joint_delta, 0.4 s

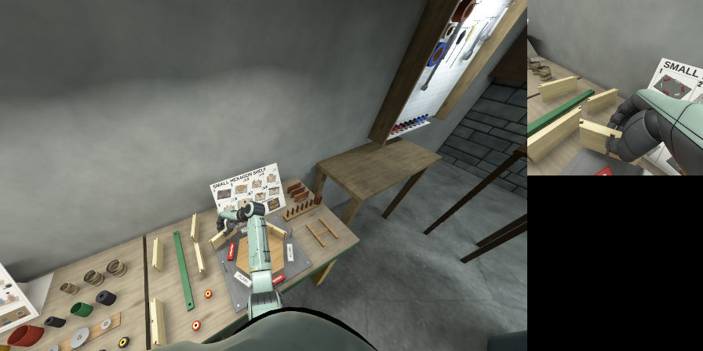R joints -35 17 87 38 -82 -25, 429 436 132, -37 15 -92, 35 94 1, 11, tips 19 41 148, 31 71 150, 8 72 150, -14 51 67. Torso joints 792. Base. Head 28 42. Camera 104 39 939, 66 34 -67, 46 -89 0

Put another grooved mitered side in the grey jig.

R530565392555342263489t503525490i498487495m499487494r500500500
